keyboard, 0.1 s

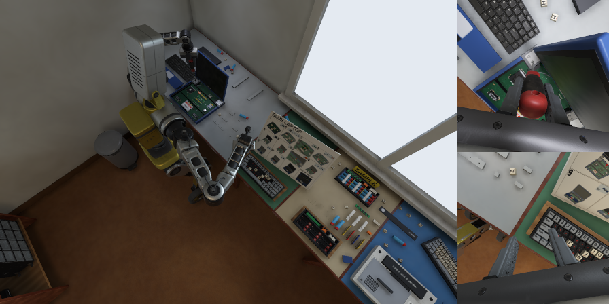R 56 1095 511, 1 97 26, 100 1 -5, 48. L -271 1075 1139, 0 100 2, 100 0 -9, 32. Base. Camera 1268, -2 91 41, 100 2 0

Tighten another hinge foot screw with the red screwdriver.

L> f3 q6 x2
